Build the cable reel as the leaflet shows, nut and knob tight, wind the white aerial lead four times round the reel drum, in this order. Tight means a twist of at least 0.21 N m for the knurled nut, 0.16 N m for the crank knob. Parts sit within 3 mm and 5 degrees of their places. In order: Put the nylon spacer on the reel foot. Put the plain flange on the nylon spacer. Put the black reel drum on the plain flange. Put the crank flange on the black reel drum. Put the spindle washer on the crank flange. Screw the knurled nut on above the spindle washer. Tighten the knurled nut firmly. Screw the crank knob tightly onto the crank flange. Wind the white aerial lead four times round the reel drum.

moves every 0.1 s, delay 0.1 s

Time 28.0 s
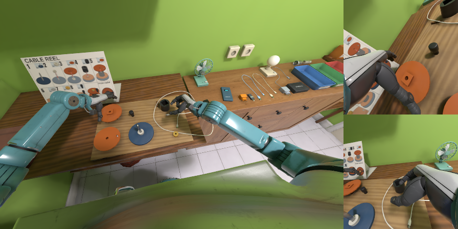C556 R499616338424564504506500600029t515516625i515577626m506543574e594598270 L408632349501600503474503404096t516535608i521371609m504373611e388582255

L500501500t499498502i500504503m500503503
L500507499t499498501i500504503m500501501
L501513499501500500500t500492505i500509505m500504501
L501516499t500497502i500502501m500501500
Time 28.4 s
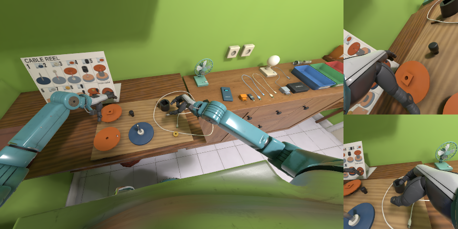C556 R499616338423564504506500600029t515516625i515577626m506543574e594598270 L408633349501600503474503404096t515535608i521373610m504372611e388583254

L500516499t500494504i500505503m500504502
L500516500t500502500i500497499m500500502
L500515500t500498502i500502501m500501501
L500509500t500503499i500497498m500499500
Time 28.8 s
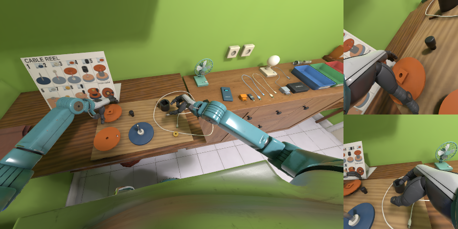C556 R499616338424564504506500600029t515516625i515577626m506543574e594598270 L409640349501600504474504404096t515530612i521378613m504375612e390585254

hold
hold
Lt500498502i500501502m500502502
Lt500494504i500504504m500505504
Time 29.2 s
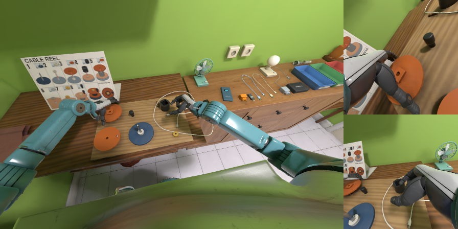C556 R499616338424564504506500600029t515516625i515577626m506543574e594598270 L408642349501600504474504404096t515532611i521375611m504374612e391586254

Li500505504
Lt500501499i500507505m500505504
Li500506504m500505503
Li500501501m500505504
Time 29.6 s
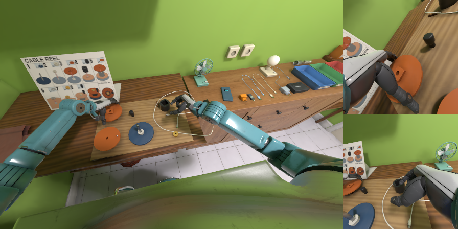C556 R499616338424564504506500600029t515516625i515577626m506543574e594598270 L409642349501600504474504404096t515529613i521381616m504380617e391586254

Li500499499m500505503
Lm500505503
Lt500498501i500503502m500501500
Lt500494504i500507504m500501500
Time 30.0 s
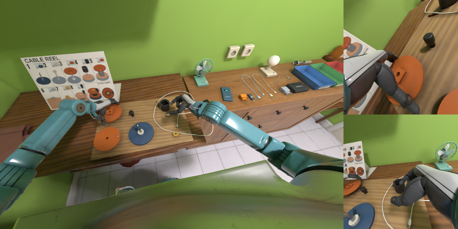C556 R499616338424564504506500600029t515516625i515577626m506543574e594598270 L409642349501600504474504404096t515531611i521381616m504385620e391586254

Lt500490505i500509504m500502500
Lt500490506i500508503m500504501
Li500509504m500506502
Lt500493503i499510504m500507502
hold
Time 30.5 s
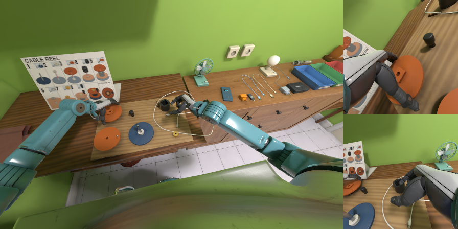C556 R499616338424564504506500600029t515516625i515577626m506543574e594598270 L408642349501600503474504404096t516526615i521384618m504384620e391586254

Lt499495502i499511504m501508502
L500500500
L500494500
L500488500t497497500
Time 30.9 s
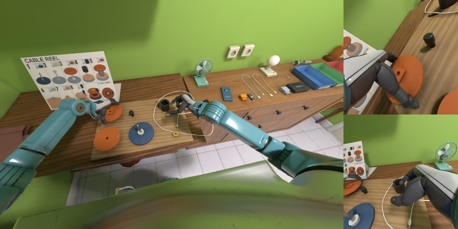C556 R499616338424564504506500600029t515516625i515577626m506543574e594598270 L408642349501600503474504404096t517524616i521383618m504384620e391586254

L501484500
L502484499
L507484496500501500500
L514483491500502500500t497499501m501509503
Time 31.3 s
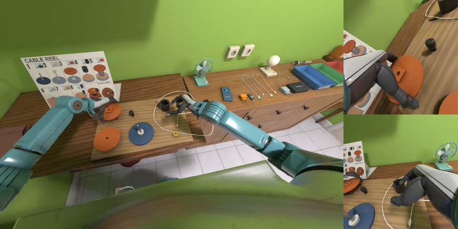C556 R499616338423564504506500600029t515516625i515577626m506543574e594598270 L409636349501600504474504404096t516523616i521383618m504384620e389584254

L526482483499504499500
L535481477499505499500
L541480474499505499500i500513505
L542479474499505498500
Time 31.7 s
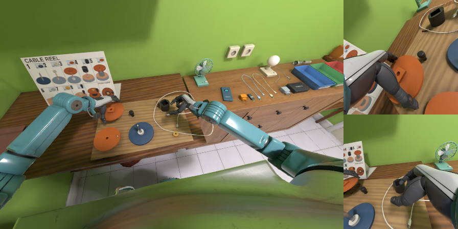C556 R499616338423564504506500600029t515516625i515577626m506543574e594598270 L419629342502600503469503405096t515524617i521384618m504384621e387584250

L542479474499505498500
L542480473499506498500
L543483473499506499500
L543489473499506499500t500498500i498512505m500510502
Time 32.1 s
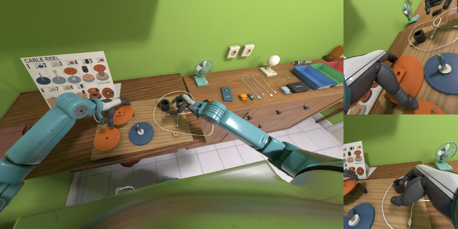C556 R499616338423564504506500600029t515516625i515577626m506543574e594598270 L437620331504600502462504408096t515524617i522384618m504384621e387585248

L541497474499505498500
L537504477499504498500
L526506484500503499500
L515506491500502499500
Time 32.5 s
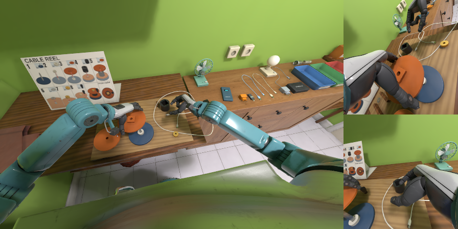C556 R499616338424564504506500600029t515516625i515577626m506543574e594598270 L454618320506600501456504410096t517524616i521384619m504385621e391589248

L505504497
hold
L500500500t496498501i499514505m502510502
hold
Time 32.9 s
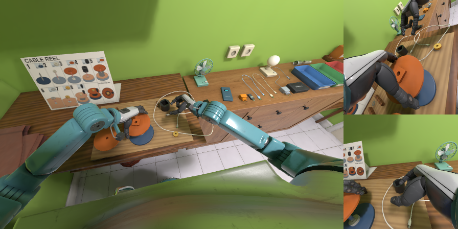C556 R499616338424564504506500600029t515516625i515577626m506543574e594598270 L458620318506600501454504411096t517524616i521384619m504385621e393591247

hold
hold
hold
L500503500501500502500
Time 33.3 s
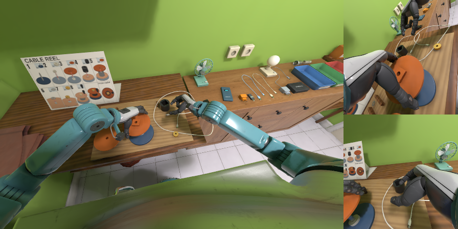C556 R499616338424564504506500600029t515516625i515577626m506543574e594598270 L458620317507600501454504411096t515524616i522384619m504385621e392591247

L500506500501500503500
L500509499501500503500
L500510499
L500508500
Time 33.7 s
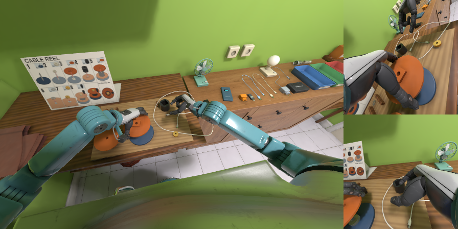C556 R499616338424564504506500600029t515516625i515577626m506543574e594598270 L457622317503600502454503411096t515524616i522384619m504385621e393592247

L500504500
L500502500
Lt499498500
hold
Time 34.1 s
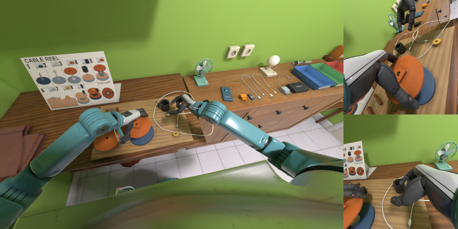C556 R499616338424564504506500600029t515516625i515577626m506543574e594598270 L457624317503600503454504411096t515524616i522384619m504385621e393593246

hold
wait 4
L500499500500500499500
L500500500
L500503500
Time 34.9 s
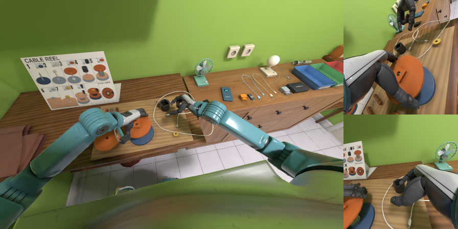C556 R499616338424564504506500600029t515516625i515577626m506543574e594598270 L457624317503600502454504411096t516524616i522384619m504385621e393593246

L500504500
L500504500
L500503500
L500502500
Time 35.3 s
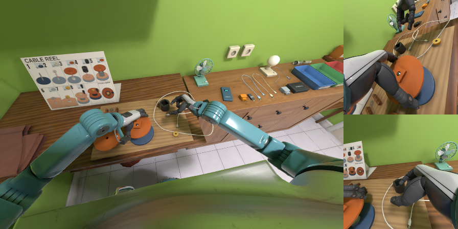C556 R499616338424564504506500600029t515516625i515577626m506543574e594598270 L457626317504600503454504411096t516524616i522384619m504385621e393593245

hold
hold
hold
L500508500
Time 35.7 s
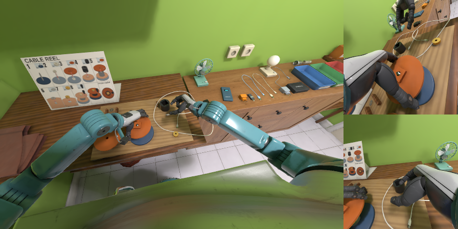C556 R499616338424564504506500600029t515516625i515577626m506543574e594598270 L457626317504600502454504411096t516524616i522384619m504385621e393593245

L500516500
L500521500
L500522500
L501521500
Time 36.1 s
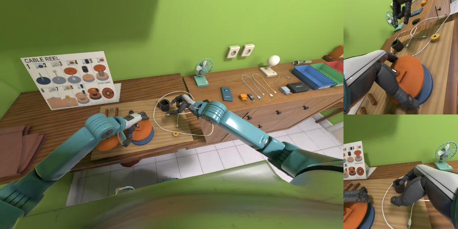C556 R499616338424564504506500600029t515516625i515577626m506543574e594598270 L458633317504600502454504411096t516524616i522384619m504385621e394594243

L500517500
L500513500
L500508500
L500504500
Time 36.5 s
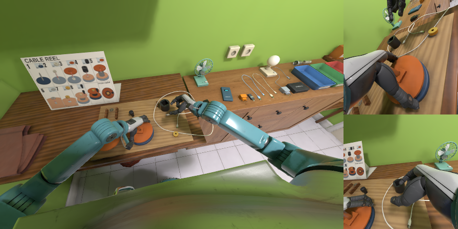C556 R499616338424564504506500600029t515516625i515577626m506543574e594598270 L458640318504600502454504411096t516524616i522384619m504385621e396596241

hold
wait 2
Rt500497501i501504501m500500505
Rt500488501i503513501m499502521
Rt500479500i505522500m499522542
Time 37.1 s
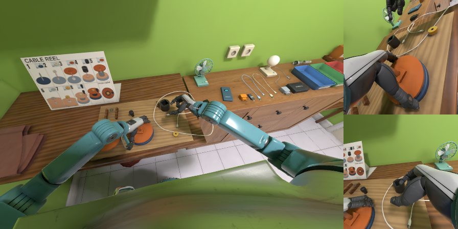C556 R499616338424564504506500600032t515514625i516580626m506543577e594598270 L458640318504600502454504411096t516524616i522384619m504385621e396596241

Rt500476498i506522498m500555544
Rt500483497i506512498m501553528
Ri504507498m501540508
Rm501518500
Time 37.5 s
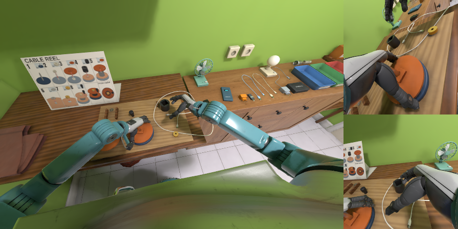C556 R499616338424564504506500600094t515490624i523603625m506594626e594598270 L458640317504600502454504411096t516524616i522384619m504385621e396596241

hold
hold
hold
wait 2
R498504506500505500500t500508501i500493501m500498500 Lt497498501i500510504m501507502
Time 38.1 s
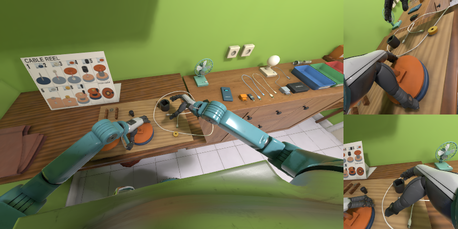C556 R499616338424564504506500600096t515488623i524606624m506606625e594598270 L458640318504600502454504411096t516524616i522384619m504385621e396596241

R496509514500511500500t500510501i500491501m500492500 Lt499499500i500503501m500502500
R493514522500518500500i500492501m500488500 Lt500501500i500499500m500499500
R492517527500522500500t500507500i500494500m500489500 Lt500502499i499499499m500499499
R492520528500524500500t500504500i500495500m500495500e449520490 L500499500t499502498i499499499m500499499
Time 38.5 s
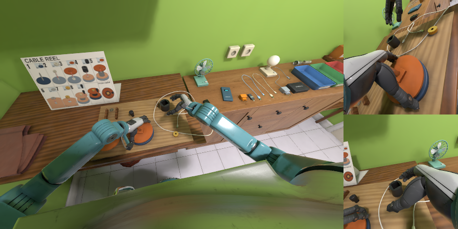C556 R497620346425564518524501597084t515498624i524596625m506596625e585603268 L458641317504600502454504411096t516525616i522382618m504383620e396596241

R493522526500524499500t500505501i500498500m500499500e450515492 L500498500t499503498i500499498m500498498
R494518520501520499500t500501500i500499500m500499500e461508497 L497491500500499498500t499506495i500494495m500494494
R495512514501514500500e476502503 L493485500500496496500t500511489i500489490m500489490
R498507507500507500500t500499500e489500504 L485483499500490492500t500508492i500491492m500490491
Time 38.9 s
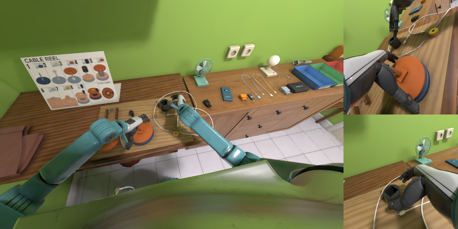C556 R495628356435564540552500585076t515502624i524593625m506593625e566609265 L457638318506600503455505411096t515531612i522378614m504379616e395596241

Re496500502 L477483498501485487500t500503497
R500500500 L472483497501482484500
L472484496501481484500
L472484497501481484500
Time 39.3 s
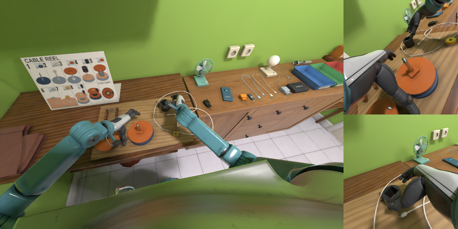C556 R495629358436564542555500583076t515501624i524593625m506593625e564609266 L448630317523597507478512403096t515536607i522371607m504370609e389593233

L472484497501481484500
L472484497501482484500
L472485497501482485500
L473485497501481485500
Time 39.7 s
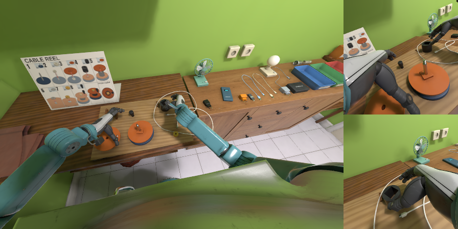C556 R495629358436564542555500583076t515501625i524593625m506593625e564609266 L437623316542589517508515401096t515536607i522371607m504370609e385590220

L473485497500481484500
L473484496501482484500
L473486496501482485500
L472491496501481485500
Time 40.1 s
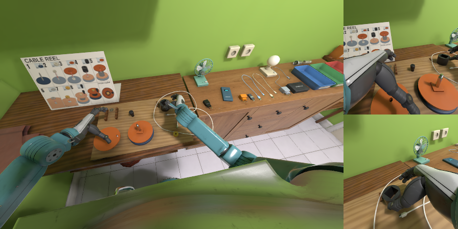C556 R495629358436564542555500583076t515501625i524593625m506593625e564609266 L425616315555577531537511408096t515536607i522371607m504370609e384588210

L473496496501482485500e509503480
L478500497501486488500e508503485
L484502498500490492500
L491502499500495496500
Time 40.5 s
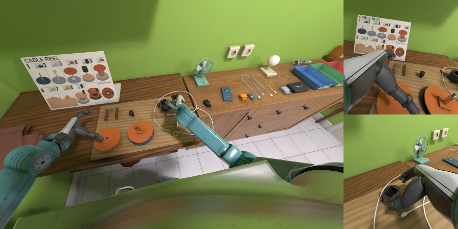C556 R495629358436564542555500583076t515501625i524593625m506593625e564609266 L415614314561565545559502419096t515536607i522371607m504370609e387589201

hold
hold
hold
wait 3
R496505503501501500500e500498506
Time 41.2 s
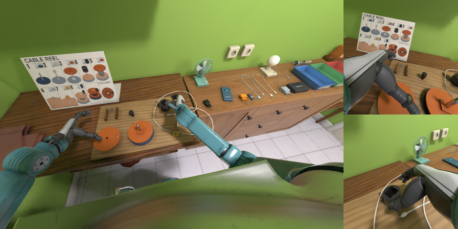C556 R495629358436564542555500583076t515501625i524593625m506593625e564609266 L414614314561564547561500421096t515536607i522371607m504370609e388590200

R492510505e499496512
R491512507e499495514
R491513507e498495514
R492513506e495496510
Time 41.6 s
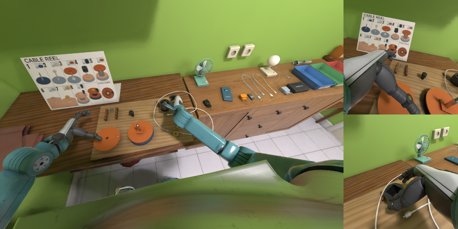C556 R492633360437564543556499583076t515501625i524593625m506593625e563608270 L414614314561564547561500421096t515536607i522371607m504370609e388590200

R493512504e493498504
R496507502e494500501
R499502501500501500500e498500500
R500500500
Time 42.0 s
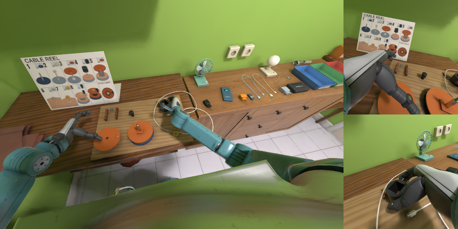C556 R489637362437564543556500583076t515501625i524593625m506593625e561607273 L414614314561564547561500421096t515536607i522371607m504370609e388590200

hold
Rt500502500i500497500m500497500
Rt500504500i500495500m500495500
Rt500504500i500495500m500495500
Rt500504500i500495500m500495500
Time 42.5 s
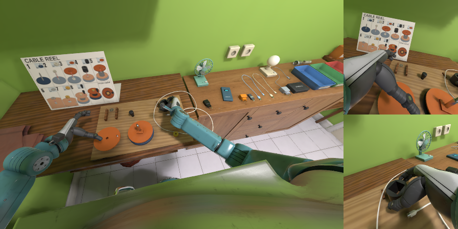C556 R489637362437564544557500582072t515503625i524590625m506590625e561607273 L414614314561564547561500421096t515536607i522371607m504370609e388590200

Rt500504500i500495500m500495500
Rt500504500i500495500m500495500
Rt500504500i500495500m500495500
Rt500499500i500495500m500495500
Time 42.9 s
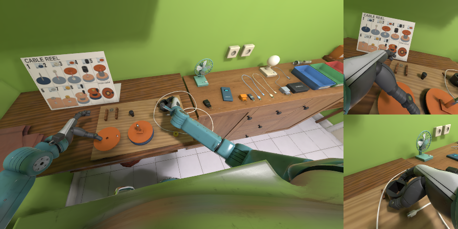C556 R489637362437564544557500582061t515507624i523584625m506584625e561607273 L414614314561564547561500421096t515536607i522371607m504370609e388590200

Rt500499500i500495500m500495500
Rt500501500i501500500m500499500
Rt500508500i500499500m500499500
Rt501513500i500497500m500497499
R500499500t501515499i499494500m500495499
R500491499t501513499m500494498
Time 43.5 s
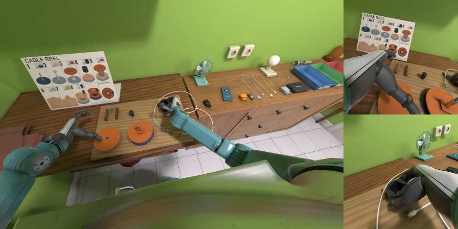C556 R489637362437564544557500582056t515510625i524580625m506580626e561607273 L414614314561564547561500421096t515536607i522371607m504370609e388590200

R498481497500498500500t501514499i499492499m500492498
R491477488500492500500
R483476478500485500500
R478475470500481500500
